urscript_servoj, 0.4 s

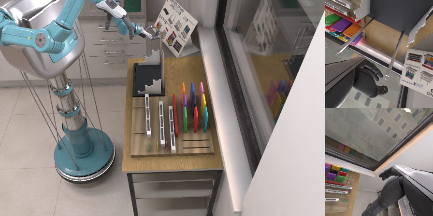R joints 93 4 -39 73 37 -115 40, 538 -73 751, 0 0 -100, 100 0 0, 96, tips 15 -12 123, 21 106 124, 4 106 125. L joints -2 54 -29 110 -21 -79 -21, 375 517 350, 15 99 -8, -78 17 61, 26, tips 15 -26 125, 21 -67 125, 4 -67 125. Torso joints 604. Base. Camera 1171 -928 1466, -31 59 -75, 89 46 0
servoj([1.6183, 0.0634, -0.6740, 1.2713, 0.6427, -2.0095, 0.6921]) # right
rq_move(0) # right
set_thumb([0.015, -0.012, 0.123]) # right
set_index([0.021, 0.106, 0.124]) # right
set_middle([0.004, 0.106, 0.125]) # right
servoj([-0.0314, 0.9464, -0.5110, 1.9285, -0.3700, -1.3864, -0.3708]) # left
rq_move(186) # left
set_thumb([0.015, -0.026, 0.125]) # left
set_index([0.021, -0.067, 0.125]) # left
set_middle([0.004, -0.067, 0.125]) # left
set_torso([0.604])
set_base([0.000, 0.000, 0.0000])

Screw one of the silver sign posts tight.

servoj([0.0649, 0.7321, -0.5411, 1.7253, -0.6586, -1.5041, -0.1906]) # left
set_thumb([0.015, -0.026, 0.124]) # left
set_middle([0.004, -0.066, 0.124]) # left
set_base([0.000, 0.000, 0.0001])
